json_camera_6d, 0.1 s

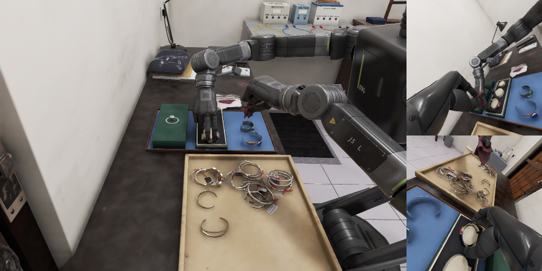R 25 -17 923, 3 83 56, -2 56 -83, 62, tips 12 8 124, 25 85 126, 6 86 126, -10 43 56, -22 41 51. L 131 -79 749, -35 41 84, 46 86 -23, 0, tips 15 -38 125, 16 -54 126, 6 -45 63, -10 -43 56, -22 -42 51. Base. Camera 543, 2 -83 -55
{"right": {"position": [0.025, -0.017, 0.923], "rotation": [0.999, -0.018, -0.030, -0.015, 0.556, -0.831], "gripper": 0.062, "thumb": [0.012, 0.008, 0.124], "index": [0.025, 0.085, 0.126], "middle": [0.006, 0.086, 0.126], "ring": [-0.010, 0.043, 0.056], "little": [-0.022, 0.041, 0.051]}, "left": {"position": [0.131, -0.079, 0.749], "rotation": [0.818, -0.303, 0.489, 0.457, 0.859, -0.232], "gripper": 0.000, "thumb": [0.015, -0.038, 0.125], "index": [0.016, -0.054, 0.126], "middle": [0.006, -0.045, 0.063], "ring": [-0.010, -0.043, 0.056], "little": [-0.022, -0.042, 0.051]}, "base": [0.000, 0.000, 0.000]}

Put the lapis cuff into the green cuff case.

{"right": {"position": [0.039, -0.031, 0.912], "rotation": [0.991, 0.051, -0.120, -0.128, 0.549, -0.826], "gripper": 0.078, "thumb": [0.014, -0.002, 0.124], "index": [0.024, 0.095, 0.126], "middle": [0.007, 0.095, 0.126], "ring": [-0.010, 0.042, 0.060], "little": [-0.022, 0.040, 0.054]}, "left": {"position": [0.130, -0.079, 0.749], "rotation": [0.818, -0.302, 0.490, 0.457, 0.859, -0.233], "gripper": 0.000, "thumb": [0.017, -0.059, 0.117], "index": [0.020, -0.033, 0.117], "middle": [0.006, -0.045, 0.063], "ring": [-0.010, -0.044, 0.056], "little": [-0.021, -0.042, 0.051]}, "base": [0.000, 0.000, 0.000]}
